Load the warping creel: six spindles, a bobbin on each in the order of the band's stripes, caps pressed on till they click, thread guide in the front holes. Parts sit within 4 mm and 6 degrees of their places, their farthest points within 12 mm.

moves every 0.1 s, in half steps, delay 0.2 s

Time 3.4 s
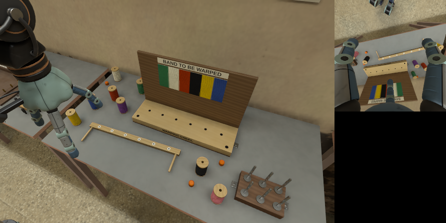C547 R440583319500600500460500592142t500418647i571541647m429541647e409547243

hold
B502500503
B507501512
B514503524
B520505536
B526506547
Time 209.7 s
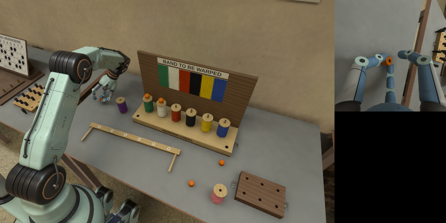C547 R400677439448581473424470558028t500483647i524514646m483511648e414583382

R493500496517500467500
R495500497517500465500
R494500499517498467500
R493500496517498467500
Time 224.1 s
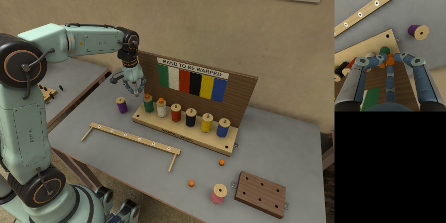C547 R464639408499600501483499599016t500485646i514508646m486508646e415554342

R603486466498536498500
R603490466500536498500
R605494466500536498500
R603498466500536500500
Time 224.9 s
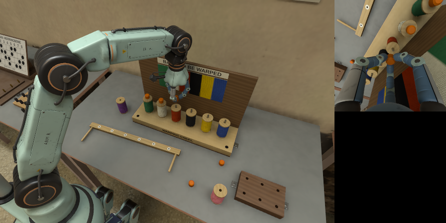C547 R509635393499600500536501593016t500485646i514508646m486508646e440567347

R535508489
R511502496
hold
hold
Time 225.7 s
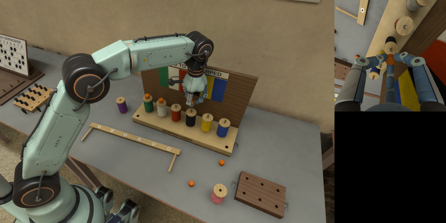C547 R520641389499600499542501591016t500485646i514508646m486508646e446572348

R498512498
R500512500500500502500
R500510500
R500510500
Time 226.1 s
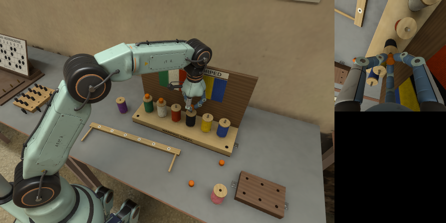C547 R520644389499600499542501591016t500485646i514508646m486508646e446572348

R500508500
hold
hold
R500496500
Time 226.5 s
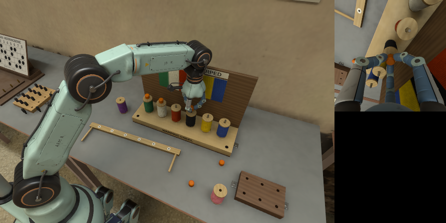C547 R520645389498600499542501591016t500485646i514508646m486508645e447572348

R500484500500500500500
R504464499500500498500
R505450497503500496500
R505464497
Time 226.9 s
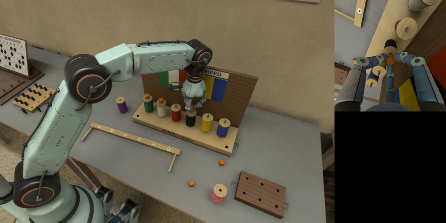C547 R520641389499600499542501591016t500485646i514508646m486508646e446572348

hold
hold
R500500502
hold
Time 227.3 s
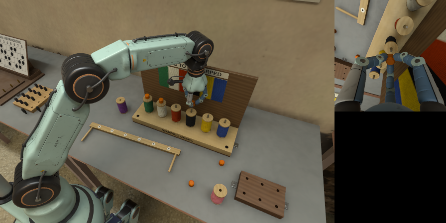C547 R521637389500600500542500591016t500485646i514508646m486508646e446571347

hold
R498522502497500504500
R497540504496500507500
R499538504496500507500
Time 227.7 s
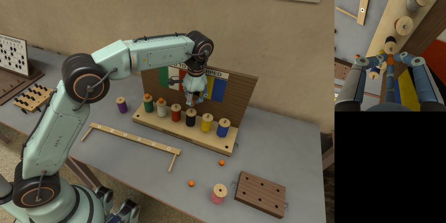C547 R520640389498600499542502591016t500485646i514508646m486508646e446571347

R500522500
R498512500
R498510500
R500510500
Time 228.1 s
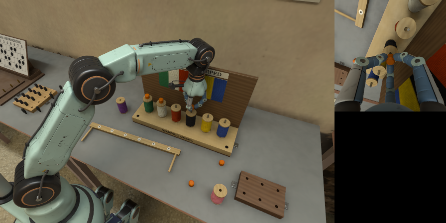C547 R520644390496600498542504591016t500485646i514508646m486508646e448574349

R500510500t500514493i485492491m516492491
R500508500
hold
R500500500
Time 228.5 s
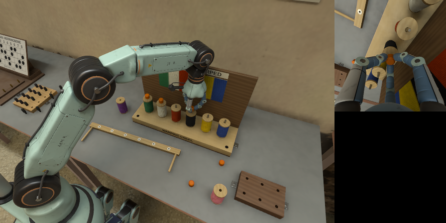C547 R520646390496600498542504591016t500485646i514508646m486508646e448574349

hold
R500500500
R500508500
R500514500
R500510500
hold
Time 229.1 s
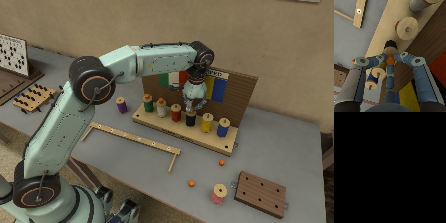C547 R520648390496600498542504591016t500485646i514508646m486509645e448574349

hold
Rt500507497i492495496m508495496
R500498500t500500501i499500500m501500500
R500484500500500498500t500498500i502501500m498501500
R498470500501500496500t500496500i503502500m497502500
R498462500503500495500t500491499i507504500m494504500
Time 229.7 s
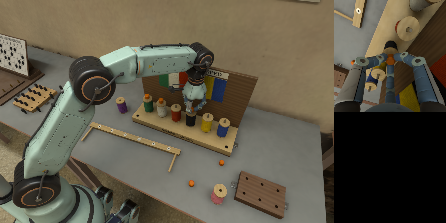C547 R520647390496600498542503591018t500484647i515509646m485509646e448574349

R498466500503500495500i507504500m493504500
R500480498501500496500i504502501m495502501
hold
hold
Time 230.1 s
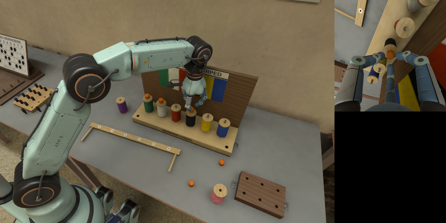C547 R520640389500600500542500591033t500475646i522513646m479513646e445571347

hold
R500504502t500504501i495497500m505497500
R500506502
R500506502t500504500i495497500m505497500
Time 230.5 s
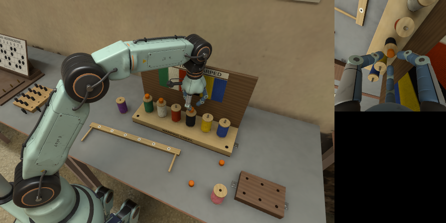C547 R520640390500600500542500591034t500475646i521512647m478513647e445571347

Rt500506500i495497500m505497500
R500504500t500506500i495497500m505497500
Rt500505500i495497500m505497500
R500504500t500506500i495497500m505497500
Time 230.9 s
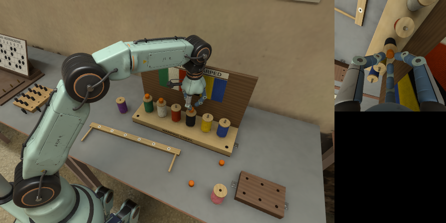C547 R520641390500600500542500591020t500482647i515509647m485509647e445571348

R500504500t500506500i495497500m505497500
R500504500t500506500i495497500m505497500
R500504500t500506499i494497499m505497499
R500504500t500506499i494497499m505497499
